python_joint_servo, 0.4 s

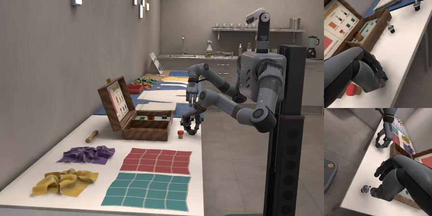R joints -10 38 13 142 78 -97 -37, 373 -245 951, 1 1 -100, 31 95 1, 30, tips 17 23 123, 26 70 124, 6 70 125, -13 40 66. L joints 17 52 -50 136 28 -65 31, 422 56 877, -1 -1 -100, -74 67 0, 21, tips 17 -25 123, 25 -63 124, 6 -63 124, -13 -40 63. Torso joints 663. Base. Camera 704 1974 1415, -6 -98 -21, -100 6 1
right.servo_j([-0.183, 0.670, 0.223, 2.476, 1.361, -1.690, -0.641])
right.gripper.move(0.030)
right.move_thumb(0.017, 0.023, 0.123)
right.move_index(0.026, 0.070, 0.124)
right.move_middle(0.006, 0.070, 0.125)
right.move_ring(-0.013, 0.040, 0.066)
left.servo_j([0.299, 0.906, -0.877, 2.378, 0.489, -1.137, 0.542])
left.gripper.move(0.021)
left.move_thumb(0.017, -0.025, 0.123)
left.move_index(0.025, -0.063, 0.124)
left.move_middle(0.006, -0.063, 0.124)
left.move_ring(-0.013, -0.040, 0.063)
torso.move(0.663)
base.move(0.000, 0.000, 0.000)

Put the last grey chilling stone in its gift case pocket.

right.gripper.move(0.031)
right.move_thumb(0.017, 0.024, 0.123)
right.move_middle(0.006, 0.071, 0.125)
right.move_ring(-0.013, 0.041, 0.066)
left.servo_j([0.304, 0.910, -0.874, 2.381, 0.502, -1.137, 0.534])
left.gripper.move(0.006)
left.move_thumb(0.018, -0.038, 0.120)
left.move_index(0.024, -0.057, 0.123)
left.move_middle(0.006, -0.057, 0.122)
left.move_ring(-0.013, -0.041, 0.058)
base.move(0.000, 0.000, -0.001)
